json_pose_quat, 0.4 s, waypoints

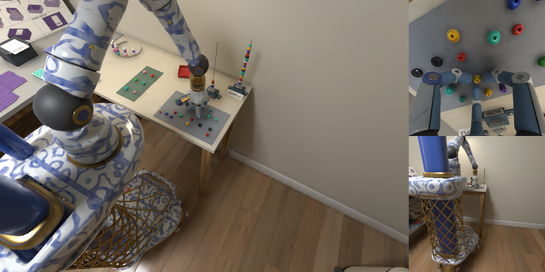R 449 -137 791, 0 0 -100, 80 60 0, 19, tips 0 -18 132, 15 9 132, -16 9 132. Base. Camera -61 -405 1479, 50 21 -84, 47 -88 6
{"arm": {"position": [0.449, -0.137, 0.791], "rotation": [0.000, 0.446, 0.895, -0.002], "gripper": 0.019, "thumb": [0.000, -0.018, 0.132], "index": [0.015, 0.009, 0.132], "middle": [-0.016, 0.009, 0.132]}, "base": [0.000, 0.000, 0.000]}

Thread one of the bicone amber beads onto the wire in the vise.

{"arm": {"position": [0.449, -0.137, 0.781], "rotation": [0.001, 0.446, 0.895, -0.002], "gripper": 0.020, "thumb": [0.000, -0.018, 0.133], "middle": [-0.015, 0.008, 0.132]}}
